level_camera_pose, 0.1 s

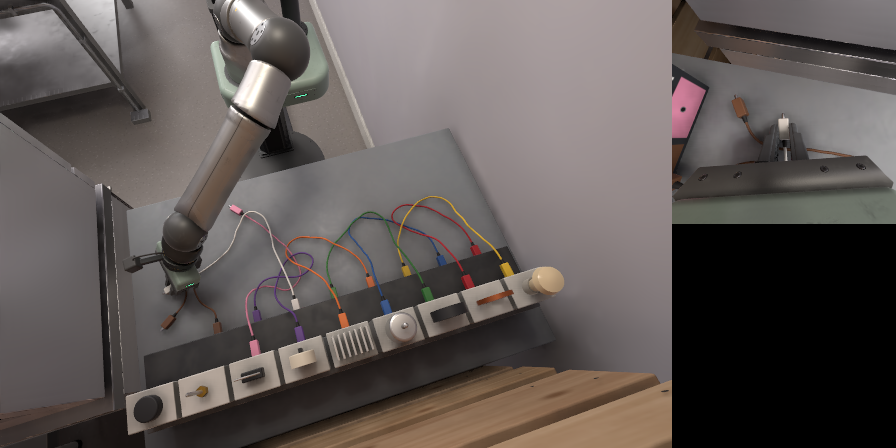R -377 784 157, -44 85 -29, -56 -1 83, 13. Camera 804, 0 93 37, 100 0 0
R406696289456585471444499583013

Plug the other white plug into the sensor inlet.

R407688288460585466436500576000
